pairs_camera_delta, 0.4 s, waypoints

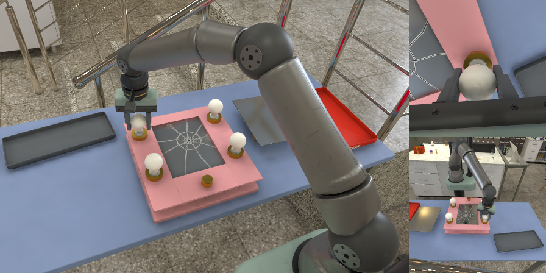R -196 -33 938, -8 70 71, -99 2 -13, 45. Base. Camera 1626, 8 -70 -71

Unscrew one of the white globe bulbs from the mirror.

position x=+0 y=-2 z=-2 rotation rx=+4.1 ry=-35.4 rz=-35.9 grip=-4 | base forward=+0 left=+0 turn_left=+0.0
